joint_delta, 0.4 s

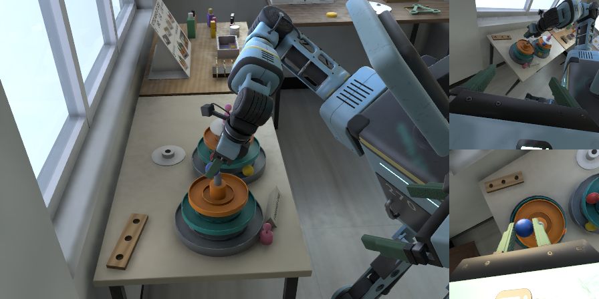R joints -4 130 46 123 -89 79 101, 491 -315 1003, 37 -28 -89, -62 -78 -1, 34. L joints 112 46 -25 113 -62 86 10, 414 151 1212, 13 -85 -52, -94 -27 20, 110. Torso joints 342. Base. Camera 828 431 1649, -36 -73 -58, -89 46 -1

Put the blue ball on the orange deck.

R483531484611503513734494 L504499499499500501502500 T498 B500500500
